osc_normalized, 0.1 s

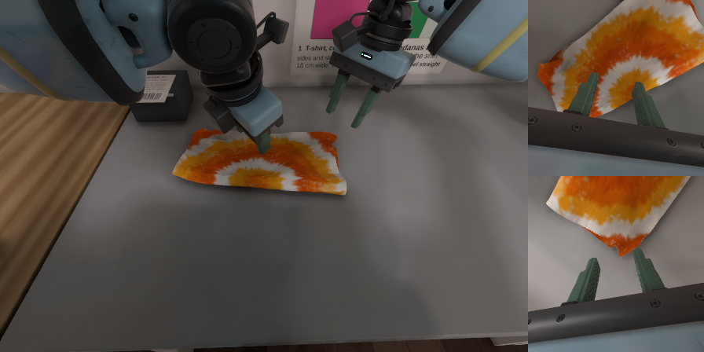R 610 -151 89, -6 17 -98, 70 71 8, 46. L 539 19 95, 35 -12 -93, -74 -65 -20, 46. Base. Head 0 50. Camera 236 0 352, 64 0 -77, 0 -100 0

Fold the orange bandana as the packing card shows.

[-0.008, 0.007, -0.018, -0.008, -0.005, 0.086, 0.17, -0.022, -0.062, -0.020, -0.017, -0.007, 0.089, 0.16, 0.000, 0.000, 0.000, 0.000, 0.000]
